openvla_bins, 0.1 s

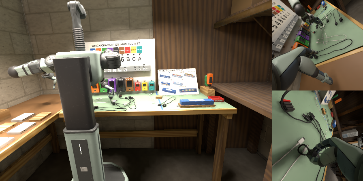R -243 58 1331, 2 100 -1, 99 -2 -11, 21, tips 12 22 104, 20 55 106, 5 55 105, -9 37 47. L -728 -27 1309, 6 96 26, -92 15 -36, 81, tips 13 10 103, 18 -89 104, 3 -90 105, -11 -90 102. Base. Camera 447, -5 -97 -25

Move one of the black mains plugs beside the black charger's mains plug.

127 129 127 129 142 132 18 128 128 128 128 128 128 128 128 128 128 128 128 128 128 128 128 128 128 255 128 128 128 128 128 128 128 128 128 128 128 128 128 128 128
